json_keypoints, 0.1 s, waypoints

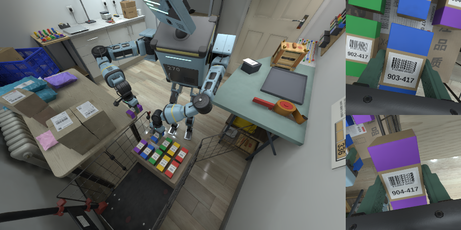R 445 -229 839, -6 2 -100, -22 -98 0, 51. L 490 -49 650, 21 -5 -98, -23 -97 0, 51. Base. Camera 885 258 1490, -59 -25 -77, -37 93 -2
{"right": {"points": [452.9, -231.4, 958.5, 453.1, -194.6, 838.9, 437.7, -263.9, 838.6]}, "left": {"points": [464.5, -43.4, 766.7, 481.9, -83.7, 649.5, 498.2, -14.6, 649.6]}, "base": [0.0, 0.0, 0.000]}

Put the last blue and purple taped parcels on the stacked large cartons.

{"right": {"points": [454.2, -231.7, 958.7, 454.0, -196.6, 839.0, 438.9, -262.8, 838.9]}, "left": {"points": [464.2, -44.4, 730.6, 481.5, -83.2, 613.3, 497.4, -17.1, 613.5]}, "base": [-0.1, 0.7, 0.001]}
